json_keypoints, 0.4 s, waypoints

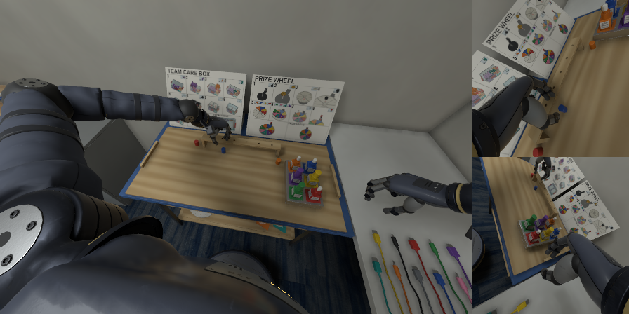R 430 -279 193, 0 0 -100, 58 82 0, 32, tips 15 23 125, 24 71 126, 7 70 125, -10 41 66, -22 39 59. L 540 277 116, 1 -2 -100, -89 46 -1, 35, tips 15 -22 124, 24 -72 125, 7 -72 125, -10 -40 66, -21 -39 60. Base. Head 23 53. Camera 119 29 624, 56 24 -79, 39 -92 0
{"right": {"points": [430.4, -278.9, 312.8, 415.3, -300.5, 192.9, 445.4, -258.1, 192.8], "thumb": [15.2, 23.3, 124.6], "index": [23.7, 70.6, 125.9], "middle": [6.6, 70.2, 125.5], "ring": [-9.8, 40.5, 65.8], "little": [-21.5, 39.2, 59.3]}, "left": {"points": [539.2, 279.5, 235.9, 515.5, 290.0, 115.5, 564.1, 264.8, 116.2], "thumb": [14.7, -21.8, 124.2], "index": [23.8, -71.6, 125.4], "middle": [6.6, -71.7, 125.0], "ring": [-9.7, -40.1, 66.2], "little": [-21.0, -39.2, 59.7]}, "base": [0.0, 0.0, 0.000], "head": [0.400, 0.917]}

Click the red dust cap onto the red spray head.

{"right": {"points": [430.2, -279.1, 312.8, 415.6, -300.4, 192.8, 445.8, -258.2, 192.8], "thumb": [14.5, 23.5, 124.6], "ring": [-9.8, 40.6, 65.1], "little": [-21.3, 39.2, 59.3]}, "left": {"points": [546.5, 389.5, 225.9, 519.6, 391.9, 105.8, 574.1, 386.1, 106.0], "thumb": [14.8, -21.7, 124.2], "index": [23.7, -71.4, 125.4], "middle": [6.6, -71.7, 124.9], "ring": [-9.8, -40.4, 65.5], "little": [-20.7, -39.3, 59.9]}, "base": [0.0, 0.0, 0.001]}
